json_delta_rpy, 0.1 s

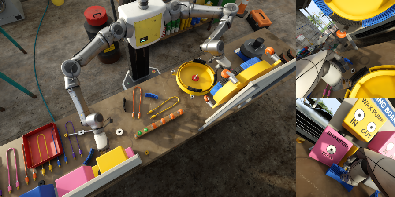R 732 -615 42, 45 -8 -89, 88 -17 45, 7, tips 17 39 134, 25 63 135, 7 61 135, -11 44 69. L 634 313 151, 3 3 -100, -82 -57 -4, 28, tips 15 -28 134, 26 -73 135, 7 -73 135, -11 -43 70. Base. Camera 939 -448 1024, -39 21 -90, 48 88 0

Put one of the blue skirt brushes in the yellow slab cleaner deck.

{"right": {"position": {"x": -0.6, "y": -0.3, "z": 1.2}, "grip": 0.00, "index": {"index_x": -0.7, "index_y": -0.8, "index_z": -1.2}, "middle": {"middle_x": -0.5, "middle_y": -1.0, "middle_z": -1.1}, "ring": {"ring_x": 0.0, "ring_y": 0.0, "ring_z": -1.3}}, "left": {"position": {"x": 9.7, "y": 18.8, "z": -3.8}, "rotation": {"roll": 0.1, "pitch": -0.1, "yaw": -5.5}, "grip": 0.28}}
